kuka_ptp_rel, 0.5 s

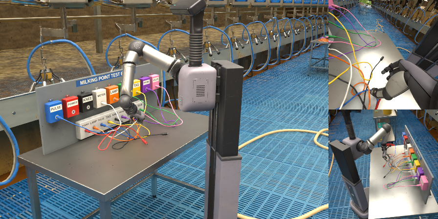R joints 125 17 22 118 123 69 65, 323 -217 922, 18 -53 -83, -98 -11 -14, 29, tips 12 11 104, 13 68 105, 5 36 62, -8 34 55. Torso joints 821. Base. Camera 461 1507 1530, -16 -94 -30, -99 17 0

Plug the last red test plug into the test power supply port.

PTP_REL {A1 -2.73, A2 10.87, A3 -0.99, A4 -11.66, A5 18.72, A6 2.10, A7 8.31}
GRIP(28.3)
